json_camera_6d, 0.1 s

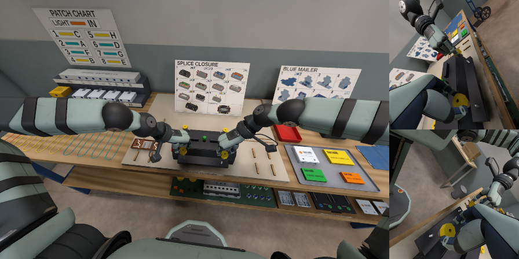R 116 94 500, 0 66 75, -99 11 -9, 13, tips 13 21 104, 13 56 105, 6 37 53, -9 36 47. L -47 81 510, 1 65 76, -91 31 -26, 13, tips 13 -22 105, 12 -57 105, 6 -38 53, -8 -36 47. Base. Head 6 49. Camera 583, 0 -66 -75
{"right": {"position": [0.116, 0.094, 0.500], "rotation": [0.142, 0.744, -0.652, -0.990, 0.106, -0.095], "gripper": 0.013, "thumb": [0.013, 0.021, 0.104], "index": [0.013, 0.056, 0.105], "middle": [0.006, 0.037, 0.053], "ring": [-0.009, 0.036, 0.047]}, "left": {"position": [-0.047, 0.081, 0.510], "rotation": [0.406, 0.690, -0.600, -0.914, 0.310, -0.262], "gripper": 0.013, "thumb": [0.013, -0.022, 0.105], "index": [0.012, -0.057, 0.105], "middle": [0.006, -0.038, 0.053], "ring": [-0.008, -0.036, 0.047]}, "base": [0.000, 0.000, 0.000], "head": [0.103, 0.851]}

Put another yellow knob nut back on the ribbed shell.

{"right": {"position": [0.116, 0.097, 0.504], "rotation": [0.142, 0.744, -0.653, -0.990, 0.107, -0.094], "gripper": 0.000, "thumb": [0.014, 0.034, 0.101], "index": [0.015, 0.044, 0.101], "middle": [0.006, 0.037, 0.053], "ring": [-0.009, 0.036, 0.047]}, "left": {"position": [-0.046, 0.085, 0.513], "rotation": [0.405, 0.690, -0.600, -0.914, 0.309, -0.261], "gripper": 0.000, "thumb": [0.014, -0.036, 0.101], "index": [0.015, -0.043, 0.101], "middle": [0.006, -0.038, 0.053], "ring": [-0.008, -0.036, 0.047]}, "base": [0.000, 0.000, 0.000], "head": [0.103, 0.851]}
